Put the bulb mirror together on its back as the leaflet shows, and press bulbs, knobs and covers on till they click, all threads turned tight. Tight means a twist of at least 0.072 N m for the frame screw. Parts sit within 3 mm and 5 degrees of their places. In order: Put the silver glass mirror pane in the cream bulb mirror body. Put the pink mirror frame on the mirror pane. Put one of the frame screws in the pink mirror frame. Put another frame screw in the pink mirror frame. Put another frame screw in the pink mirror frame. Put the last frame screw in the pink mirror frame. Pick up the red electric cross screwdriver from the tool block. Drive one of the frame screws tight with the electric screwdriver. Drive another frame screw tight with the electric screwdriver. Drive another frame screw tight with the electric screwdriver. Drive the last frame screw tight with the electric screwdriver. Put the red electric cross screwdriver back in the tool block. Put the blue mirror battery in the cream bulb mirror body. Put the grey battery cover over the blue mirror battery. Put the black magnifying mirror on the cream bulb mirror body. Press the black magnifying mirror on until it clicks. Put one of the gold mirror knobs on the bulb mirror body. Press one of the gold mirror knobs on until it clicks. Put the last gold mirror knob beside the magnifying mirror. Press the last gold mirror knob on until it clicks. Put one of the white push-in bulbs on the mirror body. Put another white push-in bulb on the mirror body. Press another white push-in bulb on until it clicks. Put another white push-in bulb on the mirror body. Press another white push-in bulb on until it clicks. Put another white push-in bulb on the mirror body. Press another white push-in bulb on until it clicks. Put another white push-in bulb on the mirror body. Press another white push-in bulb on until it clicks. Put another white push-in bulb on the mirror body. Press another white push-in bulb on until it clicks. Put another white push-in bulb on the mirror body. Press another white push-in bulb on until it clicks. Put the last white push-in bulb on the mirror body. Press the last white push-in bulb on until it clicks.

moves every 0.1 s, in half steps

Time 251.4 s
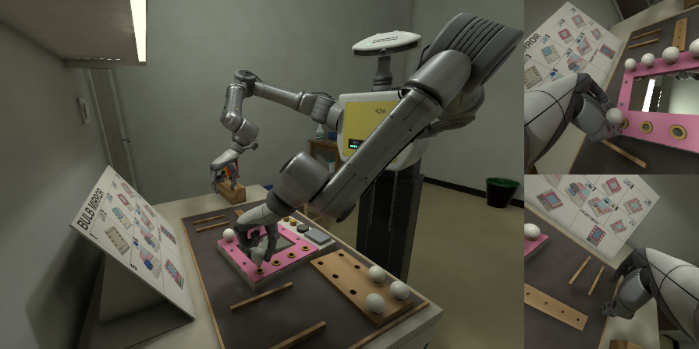C518 R460579459500600500410500456025t514522634i516579635m507547580r489543571e480481543 L493588369500600500595500467016t515472634i517429635m507451567r489453560e588487361

Lt501482495i502517495
Lt501482495
Lt501481495
Lt501481495
L504500499t501482495
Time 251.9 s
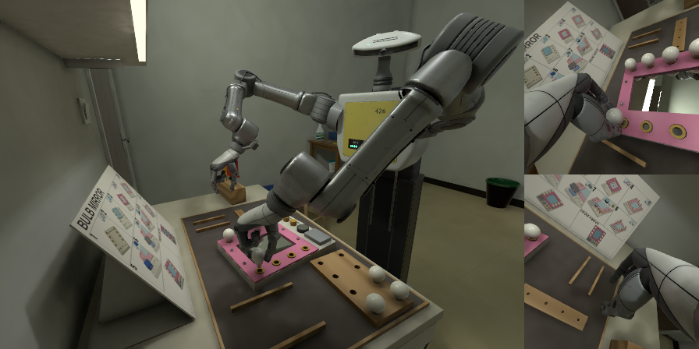C518 R460579459500600500410500456025t514522634i516579635m507547580r489543571e480481543 L494588369500600500595500467016t515472634i517429635m507451567r489453560e588487361

L504506499t501482495
L506508497t501482495
L504510499t501482495
L504510499t501482495
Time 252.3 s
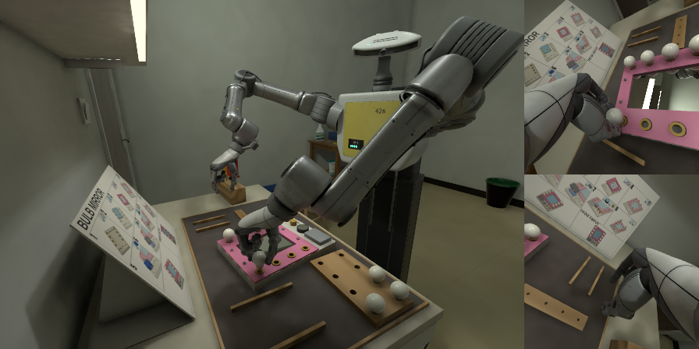C518 R460579459500600500410500456025t514522634i516579635m507547580r489543571e480481543 L494590369500600500595500467016t515472634i517429635m507451567r489453560e588489361

L503512500t501482495
L503510500t501482495
L501508501t501482495
L501504501t501482495
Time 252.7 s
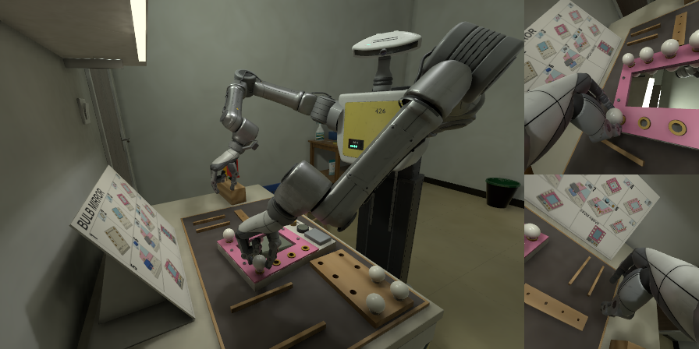C518 R460579459500600500410500456025t514522634i516579635m507547580r489543571e480481543 L494593369500600500595500467016t515472634i517429635m507451567r489453560e588491360

Lt501482495
Lt501482495
Lt501482495
Lt501486497i502513497
Lt500495499i500504499
Lt500501500i500499500
hold
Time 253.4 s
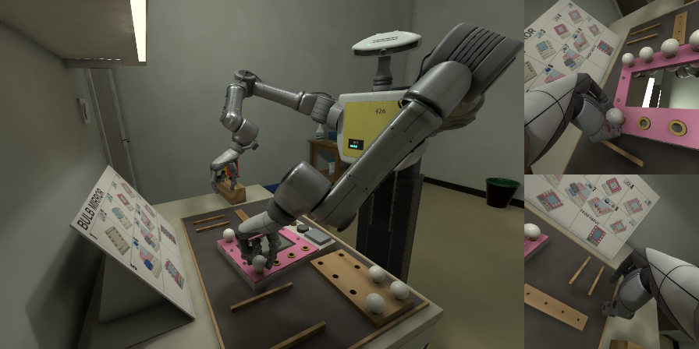C518 R460579459500600500410500456025t514522634i516579635m507547580r489543571e480481543 L494593369500600500595500467018t515474634i516427635m507451567r489453560e588491360

Lt500501500
Lt500501500i500499500
Lt500502500i500498500
hold
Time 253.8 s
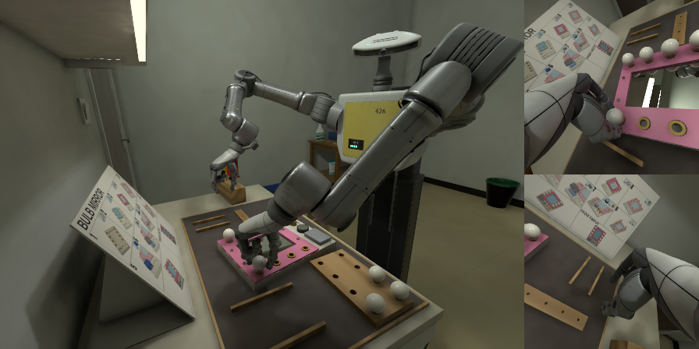C518 R460579459500600500410500456025t514522634i516579635m507547580r489543571e480481543 L494593369500600500595500467021t514475634i516425635m507451567r489453560e588491360

L504494502
L504470502i500499500m500501505r500502505
L500448500501500501500m500501506
L481454509504500510500i500499500m500500506r500501506
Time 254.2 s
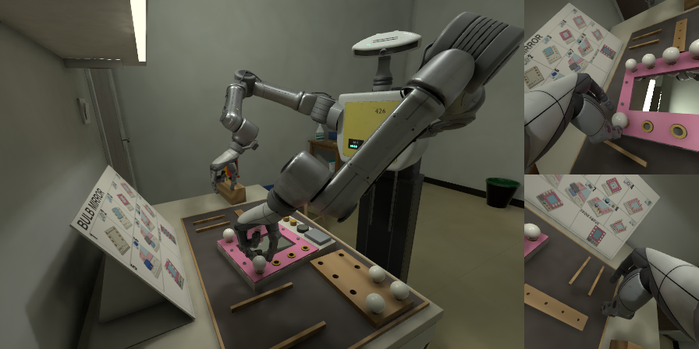C518 R460579459500600500410500456025t514522634i516579635m507547580r489543571e480481543 L493586369499600501594501467021t514476634i516424635m507453572r489455565e589487361

L467480517505500517500m500500507r500501506
L473506515504500513500t500499500m500500506r500501505
L490518504m500501504r500501504
L500522503m500500502
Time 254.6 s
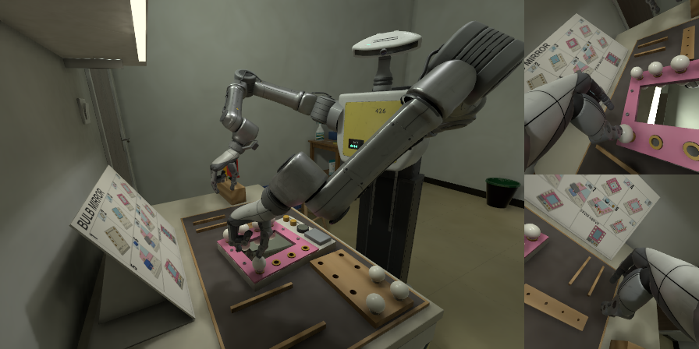C518 R460579459500600500410500456025t514522634i516579635m507547580r489543571e480481543 L488586371492600502594508468021t514476634i517423635m507453579r489456571e589491359

L503526503m500500502
L503526500501500501500
L503526500
hold
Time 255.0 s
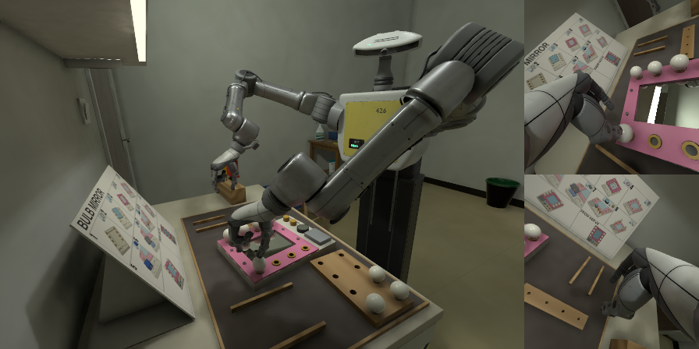C518 R460579459500600500410500456025t514522634i516579635m507547580r489543571e480481543 L488586371492600502594508468021t514476634i517423635m507453580r489456571e589492359

hold
L501500501t500502501i500498500
L506478500
L523474498
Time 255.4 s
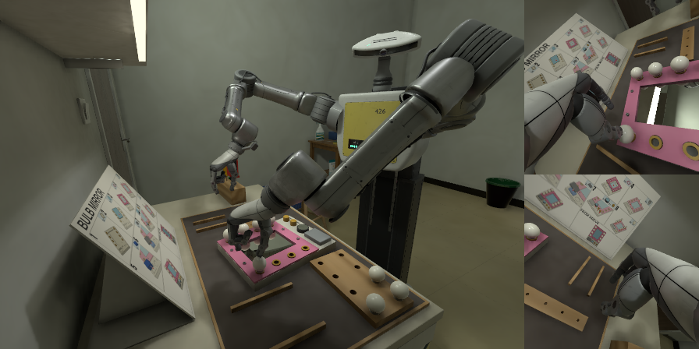C518 R460580458500600500410500456025t514522634i516579635m507547580r489543571e480481543 L488585371492600503594508468024t514477634i517422635m507453580r489456571e589490360

L551480496
L581492493500500500500
L598496488
L604500485500500497500
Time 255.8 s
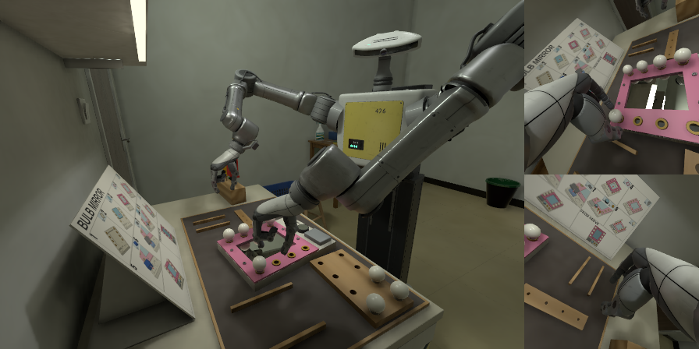C518 R460579459500600500410500456025t514522634i516579635m507547580r489543571e480481544 L505583369492600502594508468024t514478634i517421635m507453580r489456571e602487353

L602502486500500494500
L604500488499502493500
L604498488
L605500487500500494500
